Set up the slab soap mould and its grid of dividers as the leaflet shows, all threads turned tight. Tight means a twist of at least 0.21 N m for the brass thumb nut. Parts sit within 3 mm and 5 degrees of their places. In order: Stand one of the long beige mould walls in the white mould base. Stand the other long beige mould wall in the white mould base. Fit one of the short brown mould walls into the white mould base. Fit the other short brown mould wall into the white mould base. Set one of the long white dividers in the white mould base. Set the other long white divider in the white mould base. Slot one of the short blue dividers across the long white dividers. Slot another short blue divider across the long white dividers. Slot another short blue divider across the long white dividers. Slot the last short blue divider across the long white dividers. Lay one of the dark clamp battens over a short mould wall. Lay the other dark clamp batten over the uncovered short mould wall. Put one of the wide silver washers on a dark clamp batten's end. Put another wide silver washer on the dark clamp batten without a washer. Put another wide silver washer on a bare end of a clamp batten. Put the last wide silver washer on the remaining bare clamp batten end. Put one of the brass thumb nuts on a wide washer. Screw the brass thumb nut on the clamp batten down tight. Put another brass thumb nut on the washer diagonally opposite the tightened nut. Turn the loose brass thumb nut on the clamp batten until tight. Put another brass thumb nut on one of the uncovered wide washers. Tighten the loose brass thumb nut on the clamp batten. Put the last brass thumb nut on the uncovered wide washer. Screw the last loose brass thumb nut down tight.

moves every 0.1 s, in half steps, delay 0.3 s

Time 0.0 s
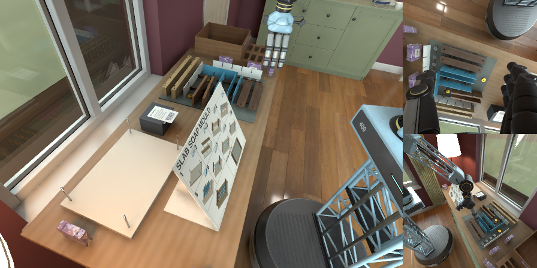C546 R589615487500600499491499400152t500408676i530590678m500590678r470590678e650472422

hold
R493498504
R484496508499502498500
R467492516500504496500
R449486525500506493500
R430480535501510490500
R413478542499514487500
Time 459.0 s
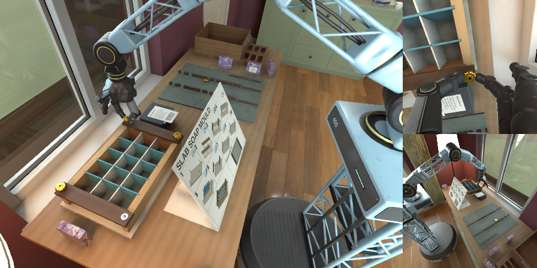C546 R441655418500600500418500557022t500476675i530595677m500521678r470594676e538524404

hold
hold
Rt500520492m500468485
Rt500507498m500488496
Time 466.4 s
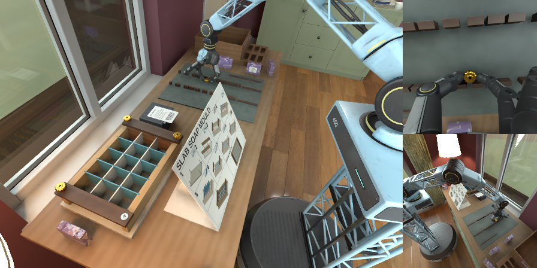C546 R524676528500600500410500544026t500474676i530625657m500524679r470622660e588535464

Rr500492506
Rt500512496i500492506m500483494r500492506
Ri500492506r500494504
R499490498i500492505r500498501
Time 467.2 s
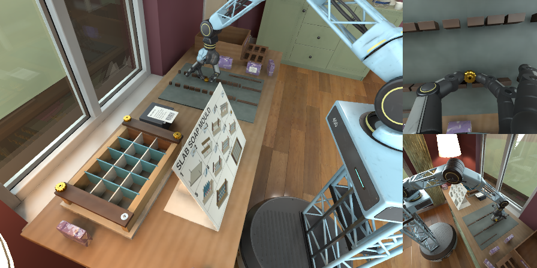C546 R524674528500600500410500544024t500475676i530608670m500522678r470604673e588533463

R493402490500476500500
R485394478499468498500
R478396467499464498500
R464412450499462498500
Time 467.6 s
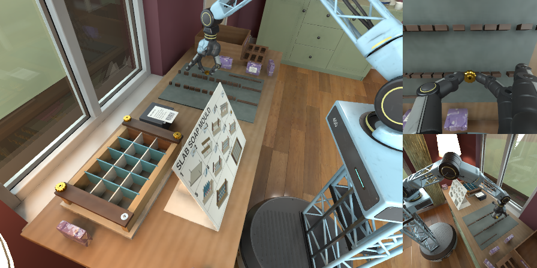C546 R523658527500600501406499534024t500475676i530604673m500522678r470602674e592523460

R451432431500460500500e503456472
R441456417500458500500
R438474412499458498500
R435484407499456498500
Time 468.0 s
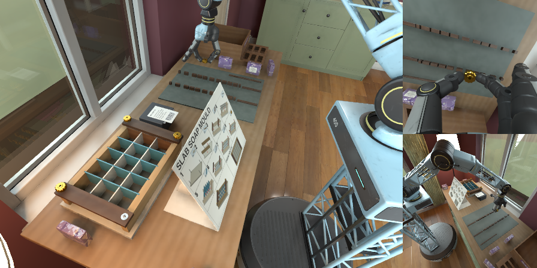C546 R516640517500600501400500507024t500475676i530603673m500522678r470602674e594511454

R432486406499454498500
R435486407500452500500
R435486407498450501500
R435486407498450501500e477496484
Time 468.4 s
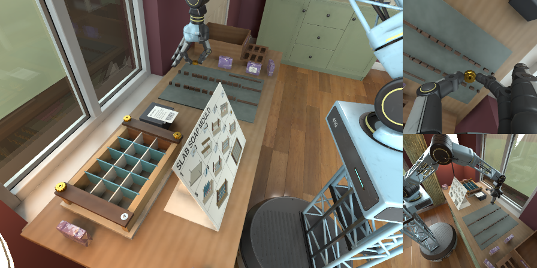C546 R503635498500600501403501474024t500475676i530603673m500522678r470602674e589507447

R434484409500450500500e476500485
R435484407500448500500
R435486407499446498500
R436484406499446498500
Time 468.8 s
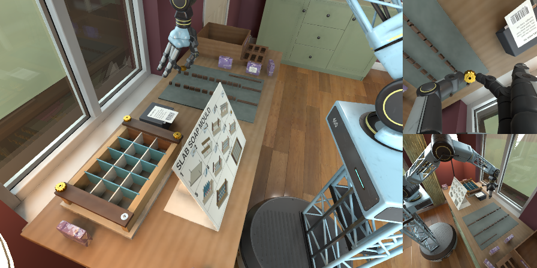C546 R490632479500600501419500441024t500475676i530603673m500522678r470602674e584505443

R436486406498446501500
R441486402498444501500
R446484402500444500500e469508482
R451484398500444500500e470506481
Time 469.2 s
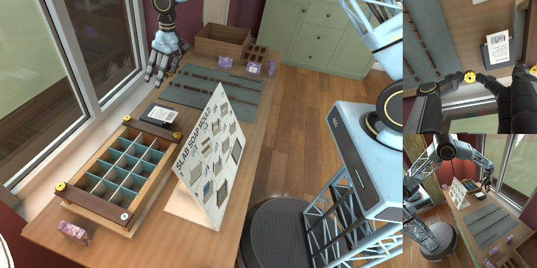C546 R478629461500600500444500417024t500475676i530603673m500522678r470602674e579506440

R457484397500444500500e471504479
R462484393500444500500e473502477
R465484391498444501500
R472486391498444501500
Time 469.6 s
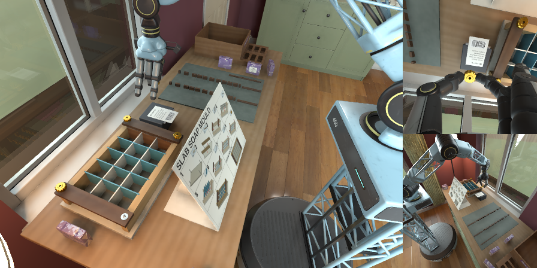C546 R466626438500600500487500401024t500475676i530603673m500522678r470602674e571507434

R479484391500444500500
R484484387500444500500
R490484386500444500500e479500476
R494486388500446500500e481502479
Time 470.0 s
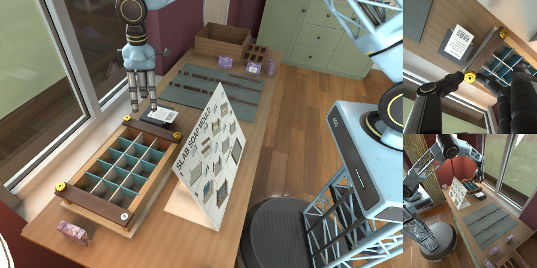C546 R460623415500600500528500404024t500475676i530603673m500522678r470602674e565507428

R499484387500446500500
R499484385498446501500
R500484386497448499500
R502486388499450498500
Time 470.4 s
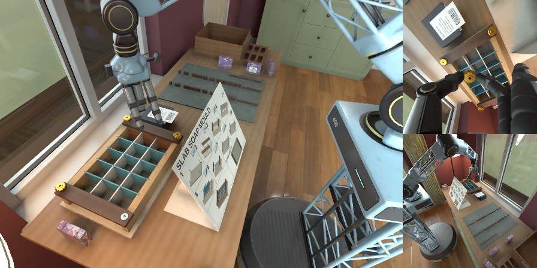C546 R459620391500600500564500423024t500475676i530603673m500522678r470602674e561506423

R499486387500450500500e470508467
R499486385500450500500e469512468
R500486386500452500500e467512465
R502486388500454500500e468510459
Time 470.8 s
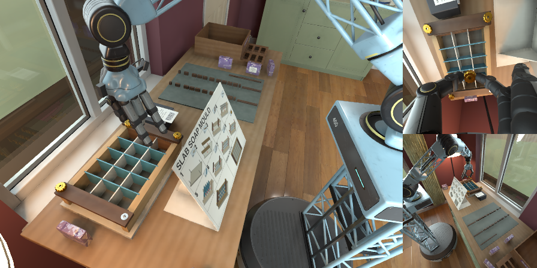C546 R459617367500600500588500452024t500475676i530603673m500522678r470602674e556506416

R500486386500454500500e465512456
R500490386500456500500e463516453
R500500389498458501500e460522452
R500532403497460499500
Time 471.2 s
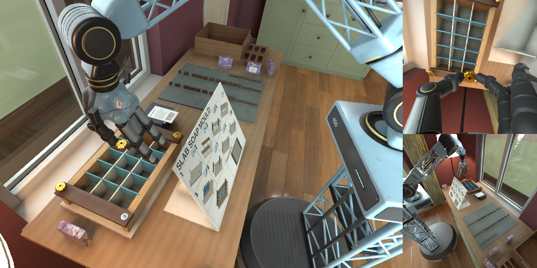C546 R460614347500600500598500481024t500475676i530603673m500522678r470602674e551508410

R501566422500462500500
R500592447500466500500
R499598467498468501500
R500584486498474501500e471552500
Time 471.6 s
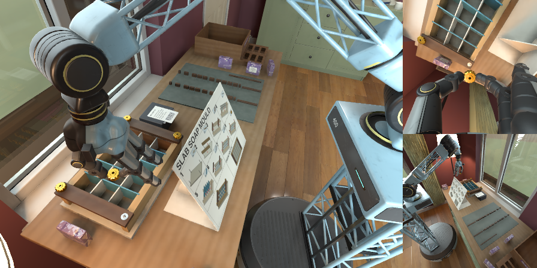C546 R460620323500600500599500515024t500475676i530603673m500522678r470602674e540516398

R501564497498482501500e481540503
R502540499498490501500e491522504
R503520501e494512502
R500506500e497504499
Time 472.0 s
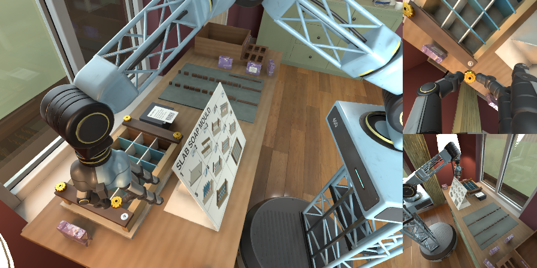C546 R460638319501600500594500533024t500475676i530603673m500522678r470602674e534526396

R500502500500500500500e498504501
R500498500
hold
hold
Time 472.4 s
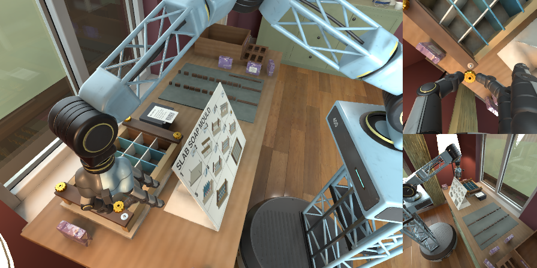C546 R460641318500600499594500535024t500475676i530603673m500522678r470602674e533528397

hold
R501508502
R501518502501498502500
R501534502
R503542501
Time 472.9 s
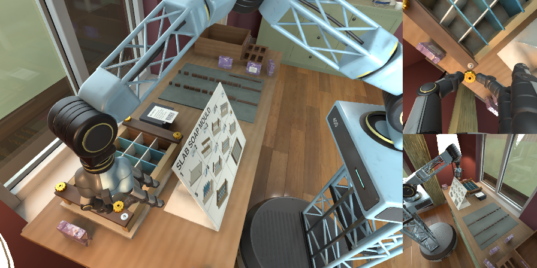C546 R460641318500600500594500535024t500475676i530603673m500522678r470602674e533528397

R502540503
R501528502
R501514502
hold
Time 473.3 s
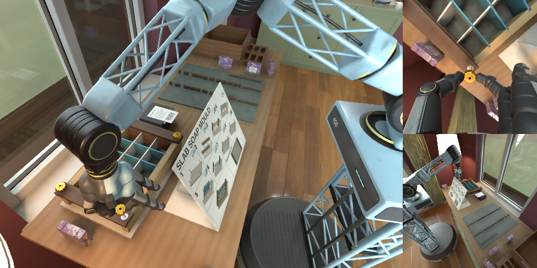C546 R460648319500600500593500536024t500475676i530603673m500522678r470602674e532531396

hold
hold
hold
R502502499
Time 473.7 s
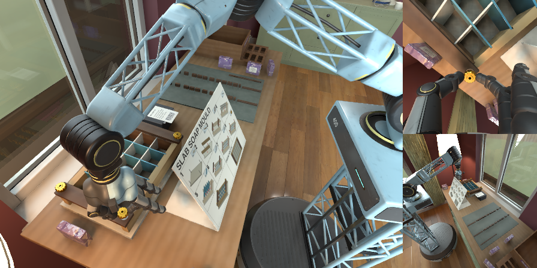C546 R460651319500600500593500536024t500475676i530603673m500522678r470602674e531532396

R500504500
R500506500
R500508500
R500512500
R500512500e496512501
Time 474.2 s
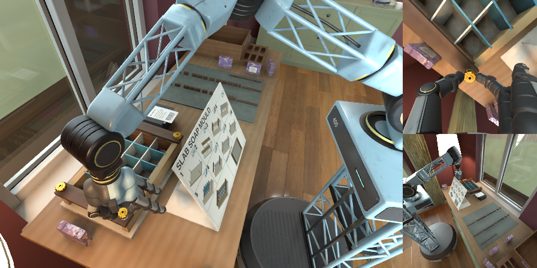C546 R460652319500600500593500536024t500475675i530603673m500522678r470602674e531533396

R500512500e496512501
R500510500e496510501
R500498500e499496496
Re502496499
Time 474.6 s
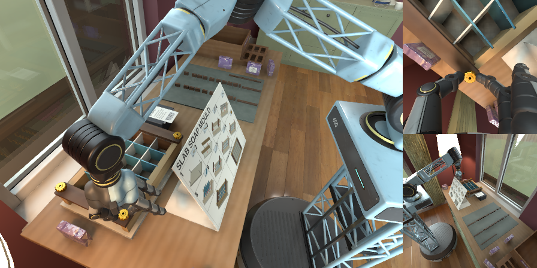C546 R460654319500600500593500536024t500475675i530603673m500522678r470602674e530534396

hold
hold
hold
hold
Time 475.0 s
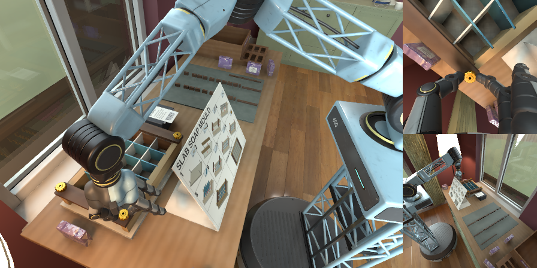C546 R460653319500600500593500536024t500475675i530603673m500522678r470602674e530534396

R500500500500536500500
R500500500500570500500e505456461
R502500499500588500500e511424427
R502500499500592500500e516416409
R500498500500594500500
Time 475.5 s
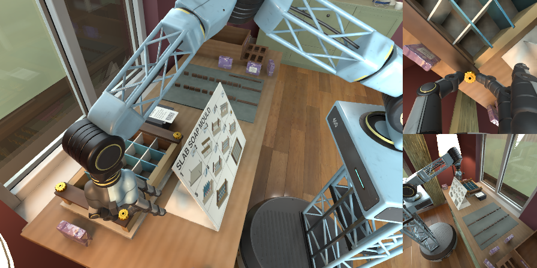C546 R460654319500600500598500520024t500476675i530603673m500522678r470602674e531530393

R500500500500594500500
R501500502498596501500
R502500499498596501500
R502500499500598500500
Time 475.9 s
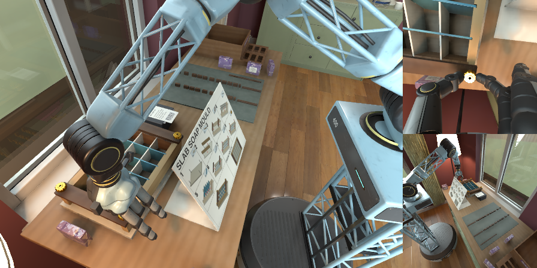C546 R460654319500600500589500455024t500476675i530603673m500522678r470602674e534517378

R502500499500598500500
R502500499500598500500
R502500499500598500500
R501500497500598500500
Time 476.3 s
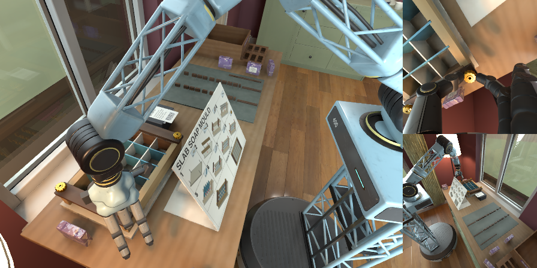C546 R461654319500600500538500408024t500475675i530603673m500522678r470602674e536512370

R502500499500598500500
R502500499500600500500
R499500498500602500500
R499500498500604500500
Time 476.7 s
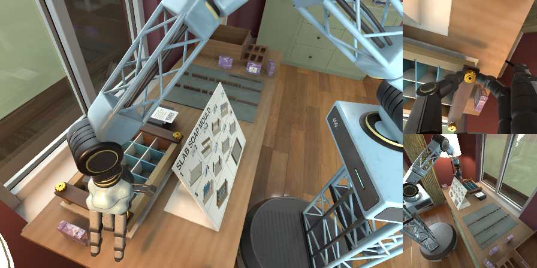C546 R461654319500600500468500405024t500475675i530603673m500522678r470602674e538508360

R501500497500604500500
R501500497500602500500
R499500498500602500500
R499500498500604500500
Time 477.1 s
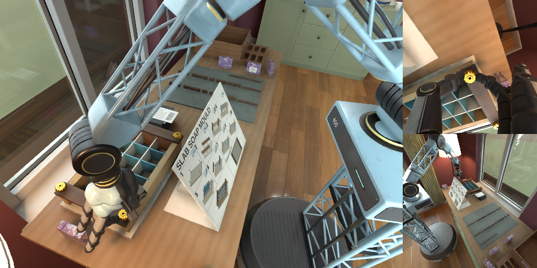C546 R461654319500600500412500453024t500475675i530603673m500522678r470602674e540505349

R499500498498604501500
R500500500498602501500
R500500500500602500500
R501500497500604500500
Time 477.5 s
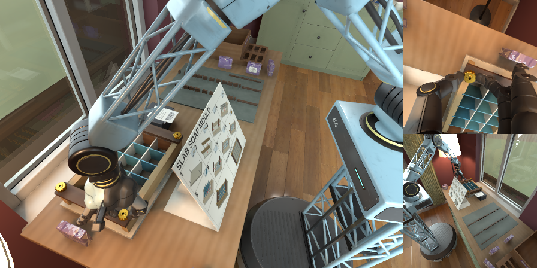C546 R460654319500600500403500526024t500475675i530603673m500522678r470602674e542505339

R502500499500604500500e509504456
R500500500500604500500
R500502500500602500500
R500502500500602500500
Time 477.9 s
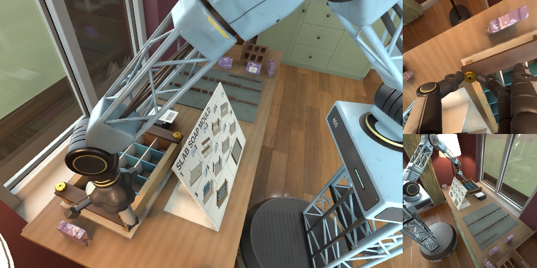C546 R460654319500600500447500585024t500476675i530603673m500523678r470602674e544505329

R500500500500604500500
R500502500500604500500
R502502499500602500500
R503502501500600500500
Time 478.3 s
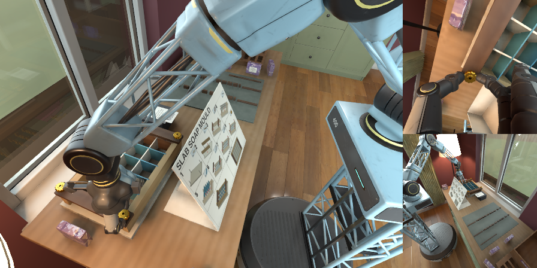C546 R460654319500600500510500599024t500476675i530603673m500523678r470602674e546506322

R503502501500600500500
R502502499500600500500
R502502499500598500500
R502502499500576500500
